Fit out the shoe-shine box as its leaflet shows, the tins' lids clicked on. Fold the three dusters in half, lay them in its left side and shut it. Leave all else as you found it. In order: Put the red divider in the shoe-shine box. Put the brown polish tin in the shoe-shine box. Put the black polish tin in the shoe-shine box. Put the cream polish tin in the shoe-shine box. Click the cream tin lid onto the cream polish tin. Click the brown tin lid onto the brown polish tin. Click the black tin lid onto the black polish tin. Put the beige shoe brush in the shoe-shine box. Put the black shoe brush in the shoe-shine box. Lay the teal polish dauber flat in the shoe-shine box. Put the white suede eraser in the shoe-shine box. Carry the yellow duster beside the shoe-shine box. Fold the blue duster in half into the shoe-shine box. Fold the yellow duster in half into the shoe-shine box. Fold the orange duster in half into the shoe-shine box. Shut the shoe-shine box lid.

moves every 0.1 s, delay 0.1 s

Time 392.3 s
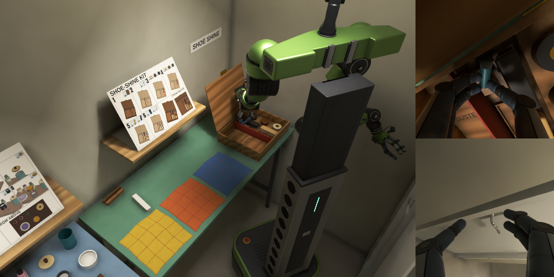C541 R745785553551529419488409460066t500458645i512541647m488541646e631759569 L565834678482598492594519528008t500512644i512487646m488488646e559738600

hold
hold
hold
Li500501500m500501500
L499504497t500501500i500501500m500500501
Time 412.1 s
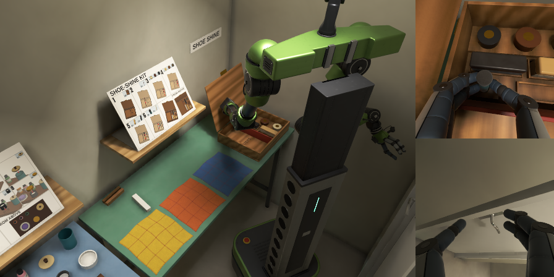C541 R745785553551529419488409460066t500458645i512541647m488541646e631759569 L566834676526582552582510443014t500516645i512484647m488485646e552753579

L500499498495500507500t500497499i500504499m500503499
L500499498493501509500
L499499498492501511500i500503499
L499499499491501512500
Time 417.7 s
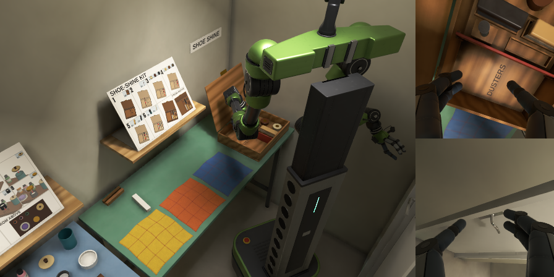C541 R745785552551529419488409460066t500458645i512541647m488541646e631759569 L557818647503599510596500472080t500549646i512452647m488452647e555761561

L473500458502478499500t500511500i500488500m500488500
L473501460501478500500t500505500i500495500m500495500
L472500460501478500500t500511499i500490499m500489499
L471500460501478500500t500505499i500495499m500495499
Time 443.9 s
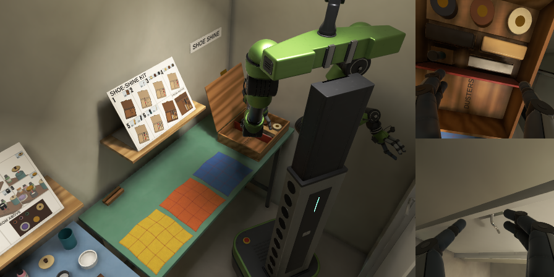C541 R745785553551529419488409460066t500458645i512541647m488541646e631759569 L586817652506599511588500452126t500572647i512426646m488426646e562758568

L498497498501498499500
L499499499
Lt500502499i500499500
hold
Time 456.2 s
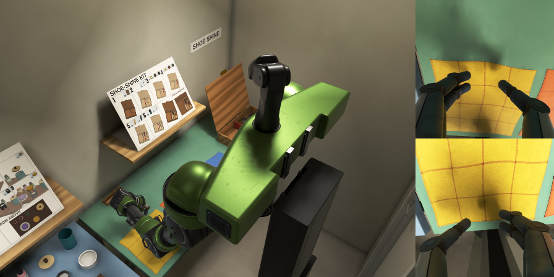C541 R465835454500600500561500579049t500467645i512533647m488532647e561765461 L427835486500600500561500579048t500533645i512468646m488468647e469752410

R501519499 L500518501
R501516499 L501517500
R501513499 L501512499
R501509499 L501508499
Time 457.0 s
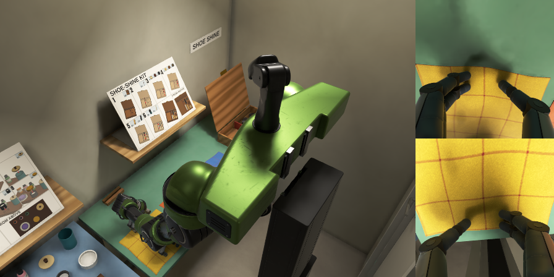C541 R466844454501600500561499580049t500467645i512533647m488532647e559764461 L427844486499600499561501579048t500533645i512468646m488468647e466749414

hold
Lt500501500
hold
Ri500499500
hold
Rm500499500
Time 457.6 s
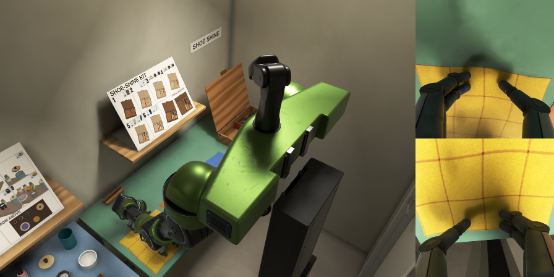C541 R466844454501600500561499580049t500467645i512532647m488532647e559764461 L427844486499600499561501579048t500533645i512468646m488468647e466748414

hold
Rt500503500i500497500m500497500 Lt500497500i500502500m500503500
Rt500509498i500493499m500493499 Lt500491498i500506499m500507498
Rt500515496i500488497m500488497 Lt500486497i500511498m500511498
Rt500514496i500488497m500488497 Lt500486497i500511498m500510498
Rt500496502i500502501m500501501 Lt500490498i500510499m500509499
Ri500506502 L501499500t500496500i500505500m500505500
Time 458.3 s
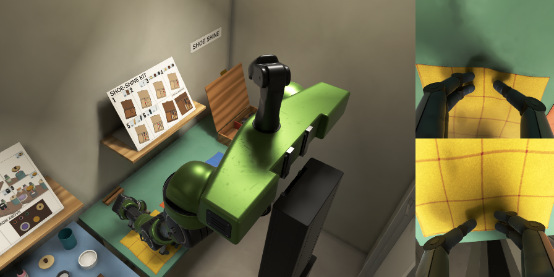C541 R466844454501600500561499580024t500480642i512521644m488521644e559764461 L427844486499600499561501579025t500519643i512477645m488478645e466749414

Rt500493503i500504502m500504502 Lt500500501m500502500
Ri500502501m500502501 Lt500505502i500498501m500497501
Lt500508502i500495501m500494501
R501501499 Lt500509502i500494501m500493501
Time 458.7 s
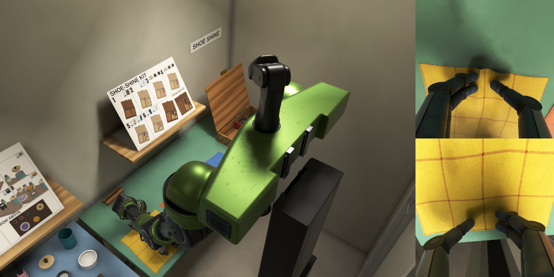C541 R466844454501600500561499580035t500474645i512526647m488525646e559764461 L427844486499600499561501579023t500520644i512480645m488480645e466748414

Li500494501m500495501
Rt500498501 Lt500506502i500495502
Rt500502500i500498500m500499500 Lt500500501i500501500m500501500
Rt500507498i500493499m500494499 Lt500495499i500505499m500505499
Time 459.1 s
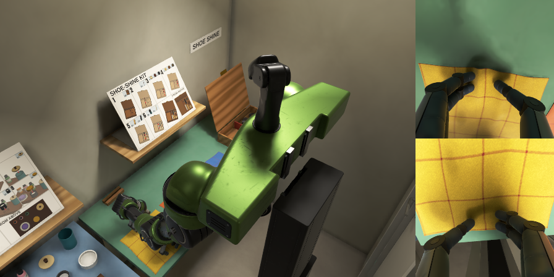C541 R466844454501600500561499580035t500474645i512526647m488526646e559764461 L426844486499600499561501579033t500525645i512475647m488475646e466748414

Rt500513496i500489497m500490497 Lt500490497i500508498m500508498
Rm500490497
Rt500495502i500502501m500502501 Lt500495499m500503500
Lt500500501i500502500
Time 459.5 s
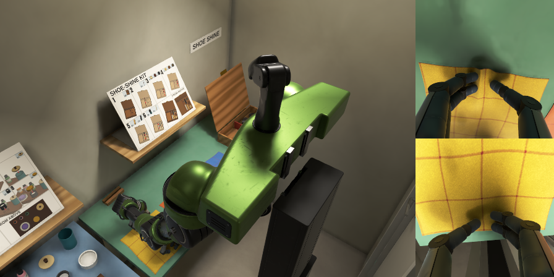C541 R466844454501600500561499580017t500484643i512518645m488518644e559764461 L427844486499600499561501579018t500516643i512481645m488482645e466748414

Rt500493503i500505502m500504502 Lt500502501i500500501m500499501
Rt500496501m500503501 Lt500503501i500498501m500498501
Rt500497501m500502501 Lt500505501i500497501m500497501
Ri500502501 Lt500505502i500496501
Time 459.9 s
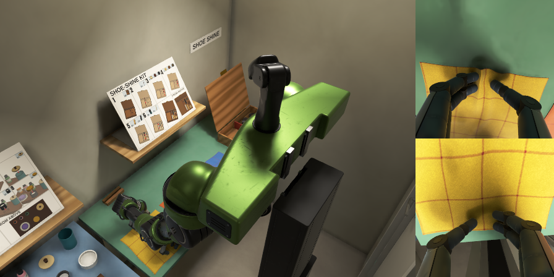C541 R466844454501600500561499580026t500478645i512521646m488521646e559764461 L427844486499600499561501579022t500519644i512481646m488480646e466748414

Rm500502501 Lt500505502
Rt500497501 Li500497501
Rm500502501 Lt500504501i500497501
Rt500497501 Lt500504501
Rm500502501 Lt500505501
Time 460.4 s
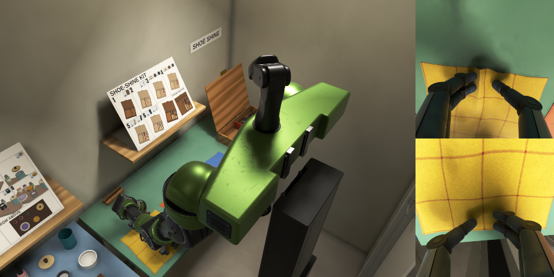C541 R466844454501600500561499580027t500477645i512522647m488521647e559764461 L426844486499600499561501579027t500522645i512478647m488479646e466748414

R501502500501500500500
R501502499501500499500t500497501 L501501499
Rm500503501
Lt500504501
hold
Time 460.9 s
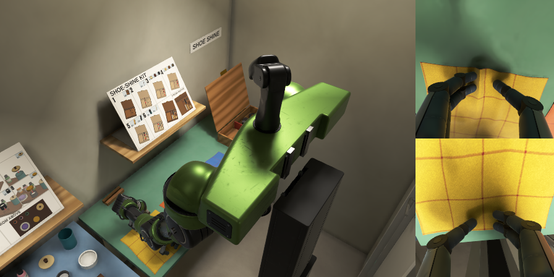C541 R465844454501600501561498580027t500478645i512522647m488522647e559764461 L426844486499600499561501579028t500523645i512478647m488479646e466748414

Rt500499501i500499500m500501500 Lt500502500i500499500
Rt500504499i500496499m500496499 Lt500495499i500504499m500504499
Rt500508498i500493498m500493498 Lt500489497i500509498m500508498
Rt500510497i500492498m500492498 Lt500484494i500513496m500512496
Rt500508498 Lm500510497
Rt500506498i500496499m500495499 Lt500493498i500507498m500506499
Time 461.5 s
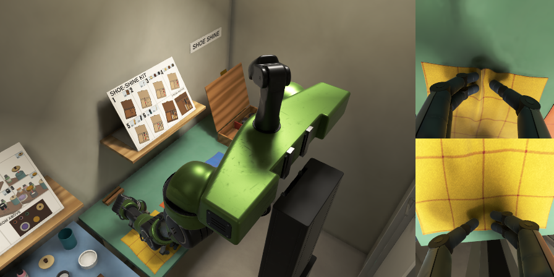C541 R465844454501600501560498580014t500485643i512516645m488516645e559764461 L426844486499600499561501579007t500511641i512487644m488487644e466748414

Ri500496499 L501499500t500499501i500502500m500502500
Rt500503499i500496499m500496499 Li500501501m500501501
Rt500505499i500495499m500495499 Lt500500501
Lt500501501
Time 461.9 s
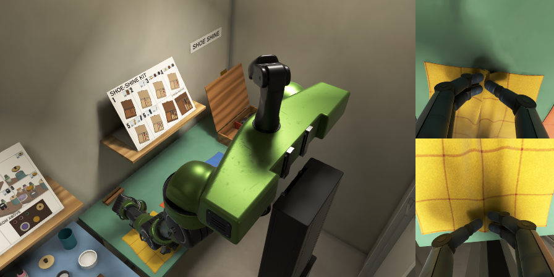C541 R466844454502600501561498580006t500489642i512512644m488512644e559764461 L427844486499600499561501579002t500509641i512490644m488490644e466748414

Lt500502502i500500501m500499501
Rt500499501i500500501m500499501 Lt500503502i500498501m500498501
Rt500497502i500501501m500501501 Lt500503502
Rt500496502i500502501m500502501 Li500498501m500498501
Rt500497502i500502501m500502501 Lt500503501m500498501
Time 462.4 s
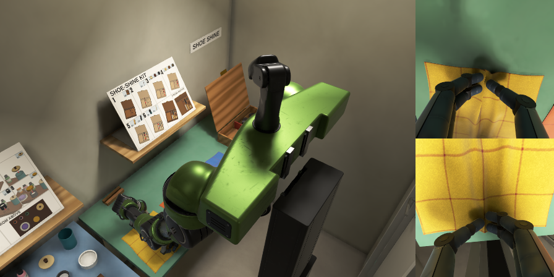C541 R466844454502600501561498580003t500490643i512511645m488510645e558764461 L426844486499600499561501579006t500512644i512489645m488488645e466748414

Li500498501
Rt500497501i500502501m500502501 Li500498501m500498501
Rt500497501i500502501m500502501 Lt500503501
Rt500496501i500502501m500503501 Li500498501
Rt500501502i500498501m500498501 Lt500499502i500502501m500503501
Rt500501502
Ri500497501m500498501 Lt500498501i500503501m500503501
Rt500503501i500496501m500496501 Lt500496500i500504500m500505500
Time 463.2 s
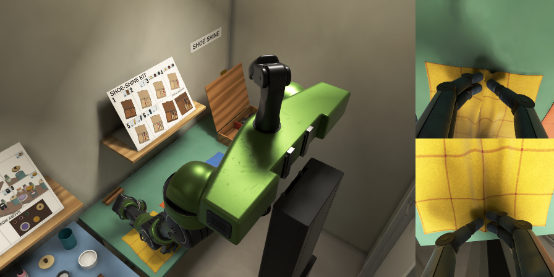C541 R466844454501600501561498580002t500490645i512509646m488509646e558764461 L427844487499600499561501579005t500511645i512489646m488490647e466748414

Rt500504500i500495500m500496500 Lt500495500i500505500m500506500
Rt500505500i500494500m500495500 Li500505500
Rt500501499i500493499m500494499 Lt500495500i500506500m500502499
Ri500496499m500494499 Lt500494500i500507500m500501499
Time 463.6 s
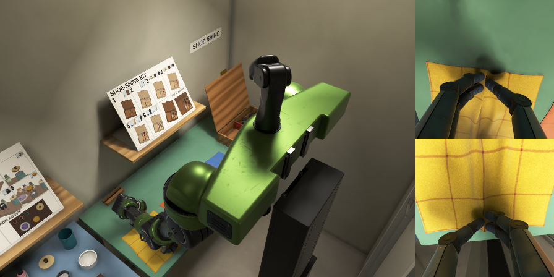C541 R466844454501600501561498580000t500491646i512506648m488506647e558764461 L426844486499600499561501579000t500508646i512491648m488492647e466748414

Rt500502499i500497499m500496499 Lt500494498i500506498m500506498
Rt500512495i500491496m500492496 Lt500485492i500514493m500514494
Rt500521490i500484492m500485492 Lt500477485i500522488m500522490
Rt500526484i500478488m500480488 L502503500500501500500t500475484i500523488m500524488
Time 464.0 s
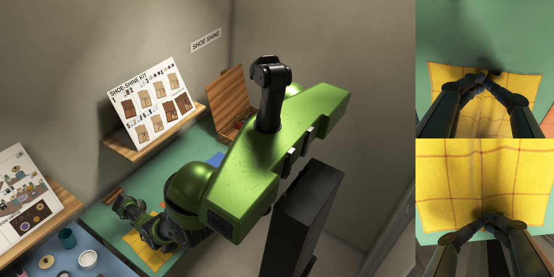C541 R465844454501600501561498580000t500494645i512505647m488504646e558764461 L426844486499600499561502579000t500502644i512496646m488495646e466748414

Rt500524486i500480489 Lt500479487i500520490m500522489
Rm500481490
Rt500521487
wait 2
R502500499 L502500499
R502498499 L502498499
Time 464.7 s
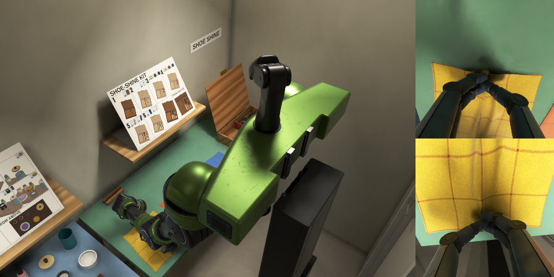C541 R465844454501600501561498580000t500497643i512504646m488504646e558764461 L426843486498600499562502579000t500501643i512496646m488495646e466748414

R502494499 L502494500t500480487
R502492499 L501490500
R501488499t500518489m500484491 L501487500
R501487499 L501487500
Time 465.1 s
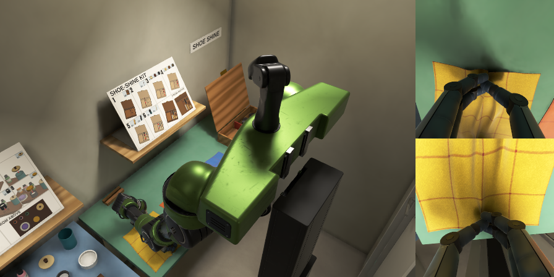C541 R465842454502600501561498580000t500499642i512501645m488501645e559765461 L427842487499600499562502579000t500500642i512499645m488499645e468750412

L501491499t500481488
R501495499
hold
hold
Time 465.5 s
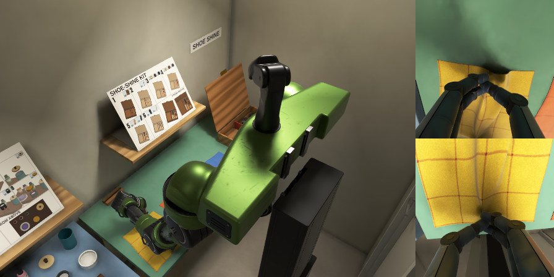C541 R466839454502600501561498580000t500499642i512501645m488501645e560765461 L427839486499600499561502579000t500500642i512499645m488499645e468751412

L501499500
hold
hold
hold
hold
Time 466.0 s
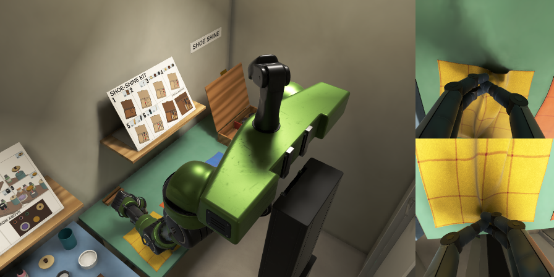C541 R465839454502600501561498580000t500499642i512501645m488501645e560765461 L427839486499600499561502579000t500500642i512499645m488499645e468751411

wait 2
R501495500 L500495499
R501491500500501501500 L500490499
R501484500 L501484499500499500500
R501480500499501501500 L501480498501499499500
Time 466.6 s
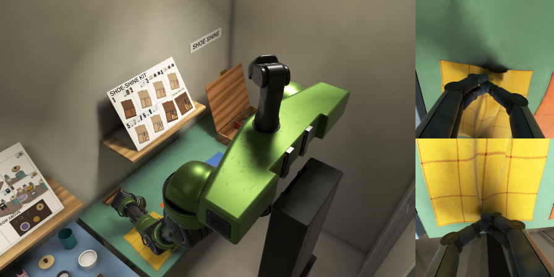C541 R465837454501600501561498579000t500499642i512501645m488501645e561765461 L426836486499600499561502579000t500500642i512499645m488499645e469751410

R501477500499500501500 L502477498
R502477500 L501476498m500517490
R502477500 L501476498501500501500
R502477500 L501477498502500502500
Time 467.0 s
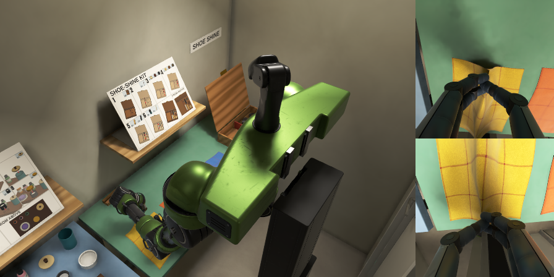C541 R466828454500600500561500579000t500499642i512501645m488501645e563765461 L427828486499600500561500579000t500500642i512499645m488499645e471754408

R502478500 L501478498502500502500
R502480499 L502480498502500502500
R502484499 L502484498501500502500
R502488499 L501487498501500502500
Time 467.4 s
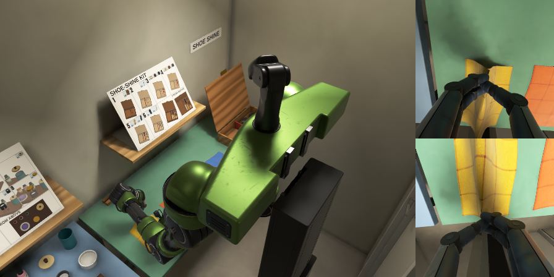C541 R466822454500600500561500579000t500499642i512501645m488501645e563765461 L427822486497600502561500579000t500500642i512499645m488499645e474756405

R501492499
hold
hold
L501499500
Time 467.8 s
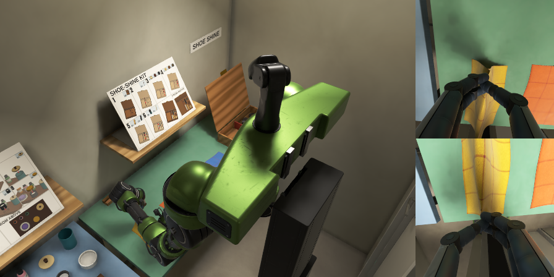C541 R466820454500600500561500579000t500499642i512501645m488501645e563765461 L427820485496600503561500579000t500500642i512499645m488499645e474756404

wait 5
R501499499
L501499500
hold
hold
hold
R502495499 L501495499501500501500
R502489499 L502489498502500502500
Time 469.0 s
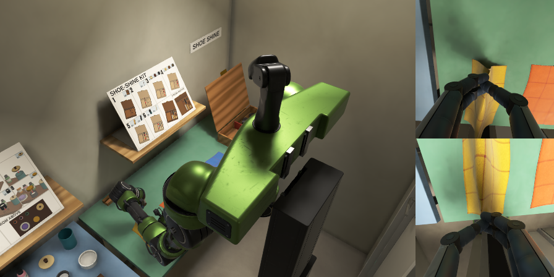C541 R466820454500600500561500579000t500499642i512501645m488501645e563765461 L427820486496600503561500579000t500500642i512499645m488499645e475756404

R504481498 L504481497503500503500
R506476498 L506476496504500504500
R509473497 L508474495504500505500
R510473497 L510473495504500505500
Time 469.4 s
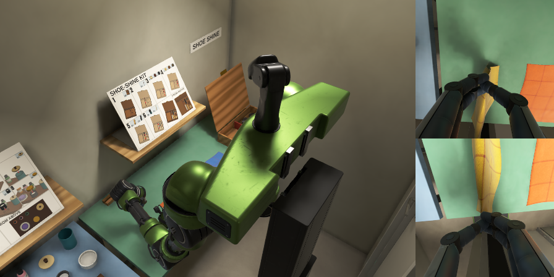C541 R468813454500600500561500579000t500499642i512501645m488501645e565765461 L428813485491599507561500579000t500500642i512499645m488499645e478758400

R513475497 L512474496503500505500
R515477497 L514475496503500504500
R516479497 L516479497503500504500
R516482497 L517482497503500503500
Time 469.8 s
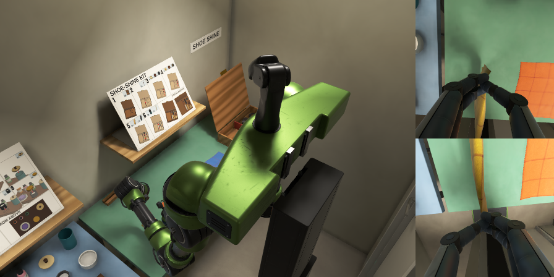C541 R472805453500600500561500579000t500499642i512501645m488501645e568765460 L432805483486598511561500579000t500500642i512499645m488499645e483760396

R515486498 L515487498
R512490498 L512491498501500502500
R508494499 L507495499
hold
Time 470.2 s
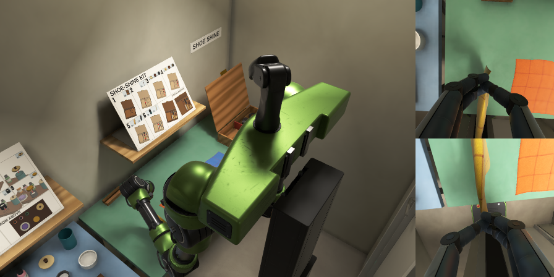C541 R476801453500600500561500579000t500499642i512501645m488501645e571765460 L437801483483598513561500579000t500500642i512499645m488499645e486762393

hold
L501499500
hold
hold
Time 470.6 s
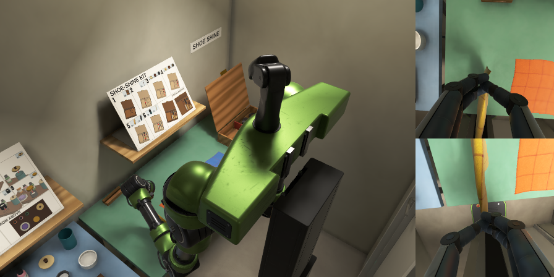C541 R476801453500600500561500579000t500499642i512501645m488501645e571765460 L437801483483598512561500579000t500500642i512499645m488499645e486762393

hold
hold
hold
hold
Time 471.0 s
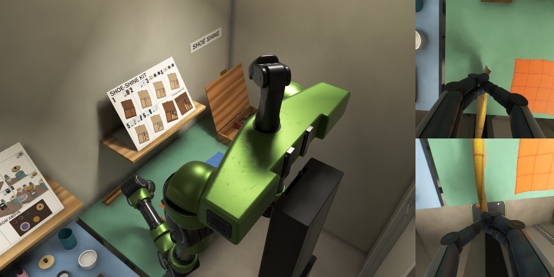C541 R476801453500600500561500579000t500499642i512501645m488501645e571765460 L437801483483598512561500579000t500500642i512499645m488499645e486762394

hold
hold
hold
hold
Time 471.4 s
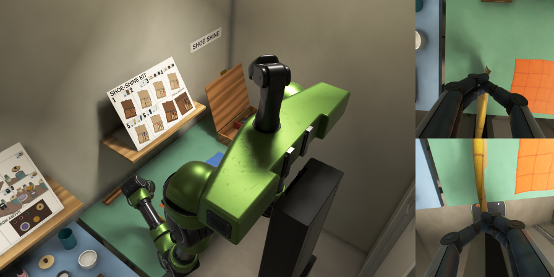C541 R476801453500600500561500579000t500499642i512501645m488501645e571765460 L437801483483598512561500579000t500500642i512499645m488499645e486762394

hold
hold
hold
hold
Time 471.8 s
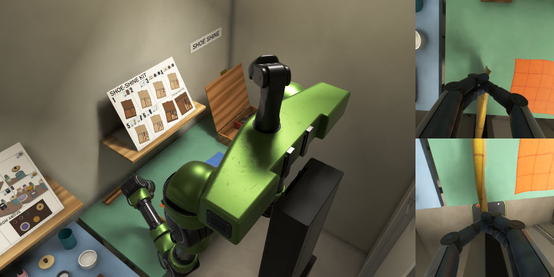C541 R476801453500600500561500579000t500499642i512501645m488501645e571765460 L437801483483598512561500579000t500500642i512499645m488499645e486762394

hold
B500499500
B500495500
B501488500
B501481500
B501475500
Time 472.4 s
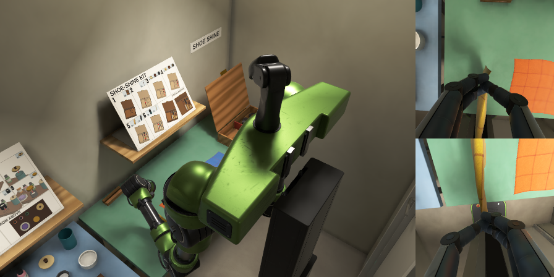C541 R478801454500600501561499579000t500499642i512501645m488501645e574765464 L438801485484598513561500579000t500500642i512499645m488499645e488762397

B501468500
B502462499
B502456499
B502451499
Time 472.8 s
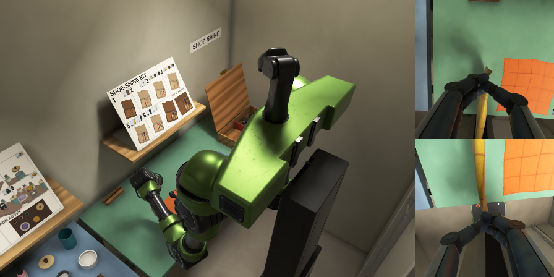C541 R486801466500600500561500579000t500499642i512501645m488501645e582765476 L447801497483598513561500579000t500500642i512499645m488499645e497762409

B502446500
B503441500
B503437499
B503434499
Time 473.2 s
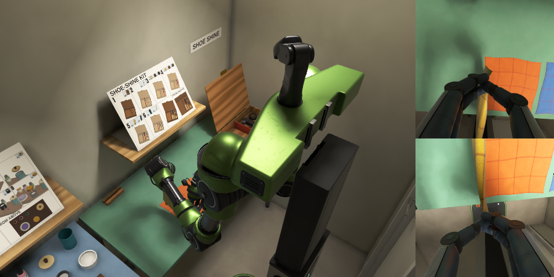C541 R499801485500600501561499579000t500499642i512501645m488501645e596765495 L460801515483598513561500579000t500500642i512499645m488499645e511762429

B502432499
B503430500
B503428499
B503427499
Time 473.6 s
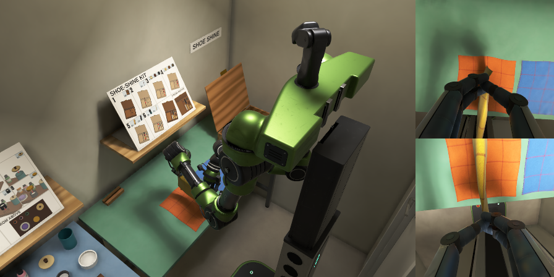C541 R516801508500600500562500579000t500499642i512501645m488501645e613765518 L477801539483598513561500579000t500500642i512499645m488499645e527762452

B503426499
B503427500
B503428499
B503430499
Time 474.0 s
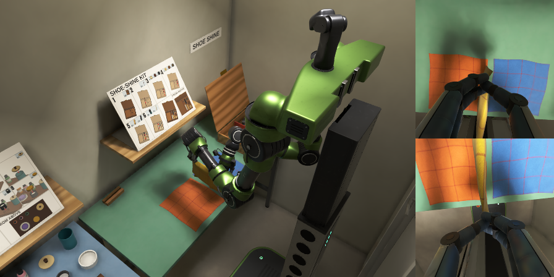C541 R534801533500600500562500579000t500499642i512501645m488501645e631765543 L495801564483598512561500579000t500500642i512499645m488499645e545762476

B503432499
B503436500
B503439499
B503443499
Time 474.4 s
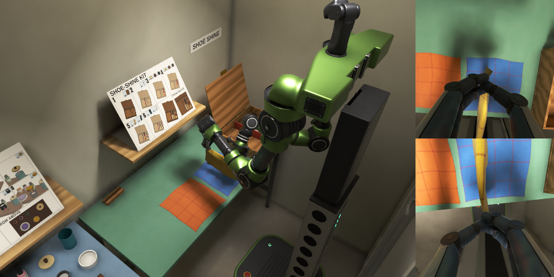C541 R551801555500600500562500579000t500499642i512501645m488501645e647765564 L511801586483598512561501579000t500500642i512499645m488499645e561762498

B502448499
B502453500
B502458500
B502464500
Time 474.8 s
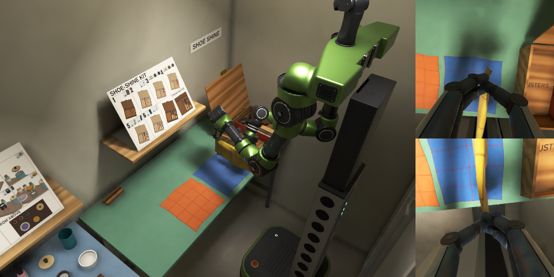C541 R563801573500600500562500578000t500499642i512501645m488501645e659765581 L524801604483598512562501579000t500500642i512499645m488499645e573762515

B501471500
B501477500
B500483500
B500490499
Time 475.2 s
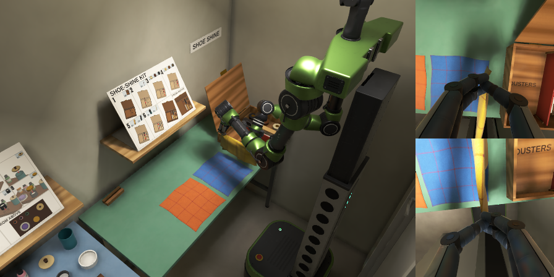C541 R570801582500600500562500578000t500499642i512501645m488501645e665765589 L531801613483598512562501579000t500500642i512499645m488499645e579762523

hold
hold
hold
hold
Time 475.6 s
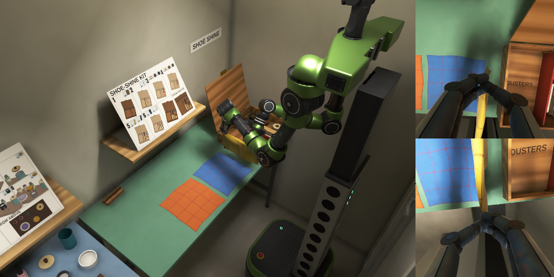C541 R571801583500600500562500578000t500499642i512501645m488501645e666765589 L532801614483598513562500579000t500500642i512499645m488499645e579762524

hold
hold
hold
hold
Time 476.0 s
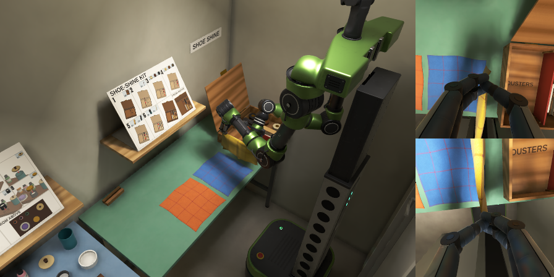C541 R571801583500600500562500578000t500499642i512501645m488501645e666765589 L532801614483598513562500579000t500500642i512499645m488499645e579762524

hold
hold
hold
hold
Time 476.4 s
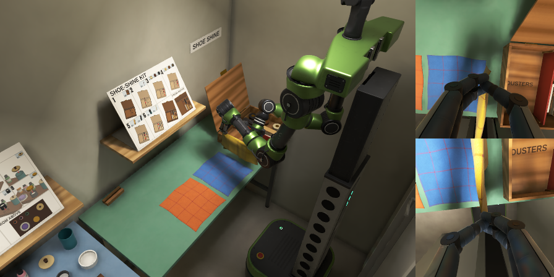C541 R571801583500600500562500578000t500499642i512501645m488501645e666765589 L532801614483598513562500579000t500500642i512499645m488499645e579762524

hold
hold
hold
hold
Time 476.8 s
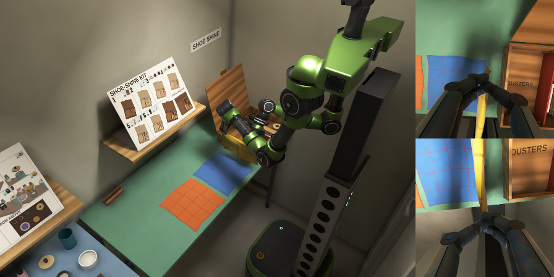C541 R571801583500600500562500578000t500499642i512501645m488501645e666765589 L532801614483598513562500579000t500500642i512499645m488499645e579762524

hold
hold
hold
hold
